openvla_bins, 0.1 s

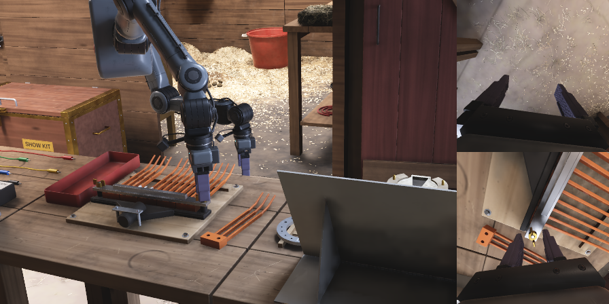R -64 101 1550, 6 93 35, -17 -34 93, 40. L 57 59 2290, 6 93 35, -11 -34 93, 94. Base. Camera 1561, -6 -93 -35

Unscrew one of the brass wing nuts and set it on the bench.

126 128 127 128 128 128 109 128 128 128 128 128 128 255 128 128 128
